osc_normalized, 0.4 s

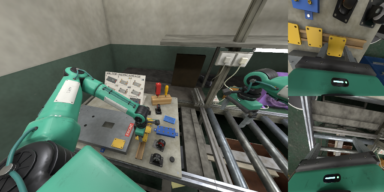R 639 -183 264, 0 -1 -100, 82 58 0, 110. L 413 225 57, 0 -1 -100, -96 -28 0, 53. Base. Camera 117 30 642, 69 41 -59, 51 -86 -1

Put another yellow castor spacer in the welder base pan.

[-0.002, 0.000, 0.001, 0.000, 0.000, 0.000, -1.00, -0.225, 0.494, 0.189, 0.011, -0.001, -0.001, 0.24, 0.000, 0.000, 0.000]
